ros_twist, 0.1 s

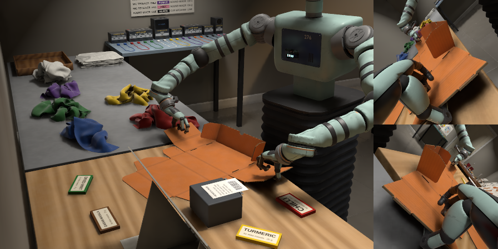R 505 -242 29, 0 19 -98, 0 98 19, 30, tips 13 10 91, 13 68 91, 5 37 63. L 503 216 29, 0 -19 -98, 0 98 -19, 29, tips 13 -10 91, 13 -68 92, 5 -36 62. Base. Camera 1446 1009 686, -57 -74 -37, -79 62 -2

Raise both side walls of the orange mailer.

right_twist: {linear: {x: 0.003, y: 0.057, z: 0.124}, angular: {x: -0.12, y: -0.04, z: 0.00}}
right_gripper: {position: 0.029}
right_thumb: {thumb_x: 0.000, thumb_y: 0.000, thumb_z: 0.000}
right_index: {index_x: 0.000, index_y: 0.000, index_z: 0.000}
right_middle: {middle_x: 0.000, middle_y: 0.000, middle_z: 0.000}
left_twist: {linear: {x: -0.004, y: -0.059, z: 0.122}, angular: {x: 0.17, y: -0.03, z: 0.06}}
left_gripper: {position: 0.029}
left_thumb: {thumb_x: 0.000, thumb_y: 0.000, thumb_z: 0.000}
left_index: {index_x: 0.000, index_y: 0.000, index_z: 0.000}
left_middle: {middle_x: 0.000, middle_y: 0.000, middle_z: 0.000}
cmd_vel: {linear: {x: 0.000, y: 0.000}, angular: {z: 0.00}}
